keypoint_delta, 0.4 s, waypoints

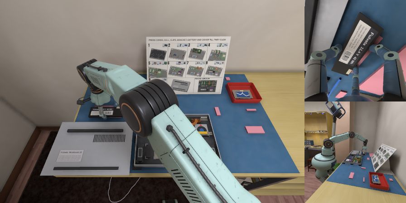R -234 624 438, -1 100 1, -1 -1 100, 77, tips 0 -45 149, 40 24 149, -40 25 148. Base. Head 0 52. Camera 648, 0 79 62, 100 0 0

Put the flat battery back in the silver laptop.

R499487501502499515502499486t500511499i495493500m504495500 B500500500
